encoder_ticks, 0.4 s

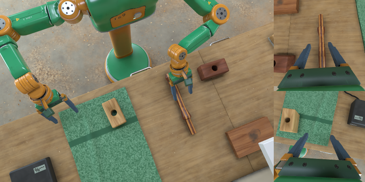R joints 71 98 -67 110 -89 66 6, 369 -366 147, 45 6 -89, 13 -99 0, 80. L joints 70 38 -81 113 -141 85 77, 459 118 87, 59 3 -81, 5 -100 -1, 62. Torso joints 850. Camera 502 -112 958, -15 6 -99, 37 93 0
2859,3164,1284,3304,1036,2803,2116,80,2847,2481,1126,3338,447,3012,2927,62,850

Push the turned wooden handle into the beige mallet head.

2859,3164,1284,3303,1036,2803,2116,80,2829,2473,1113,3311,426,2980,2917,59,850
